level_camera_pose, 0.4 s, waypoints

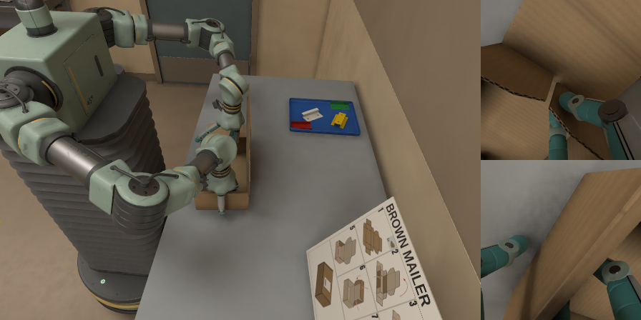R -56 779 585, 0 100 7, -3 -7 100, 40, tips 0 -46 146, 12 12 150, -18 12 147. L -41 749 818, -9 100 -1, 38 4 92, 68, tips 0 7 146, 98 -55 127, -4 -6 146. Base. Camera 802, 0 72 70, 100 0 0
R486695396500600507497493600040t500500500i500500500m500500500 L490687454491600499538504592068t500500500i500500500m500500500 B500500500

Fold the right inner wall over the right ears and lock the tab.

R486695396500600507498493600026t500536488i459472461m537477470 L490688455493600500539503592054t500487493i497505504m508509494
